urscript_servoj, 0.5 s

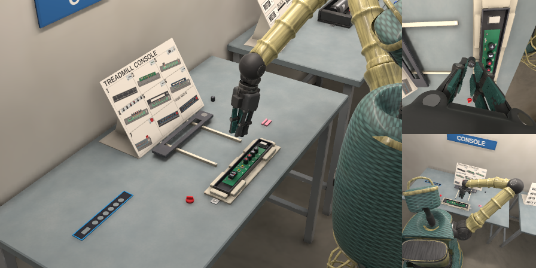R joints 149 44 31 133 -66 -48 3, 551 -179 121, 11 16 -98, -86 51 -1, 16. Torso joints 567. Base. Camera 136 1309 1171, 29 -77 -57, -94 -35 0
servoj([2.6067, 0.7620, 0.5478, 2.3284, -1.1458, -0.8291, 0.0461])
rq_move(218)
set_torso([0.567])
set_base([0.000, 0.000, 0.0000])

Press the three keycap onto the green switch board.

servoj([2.4468, 0.6764, 0.7243, 2.3372, -1.1028, -0.8166, -0.3053])
rq_move(255)
set_base([0.000, 0.000, -0.0001])
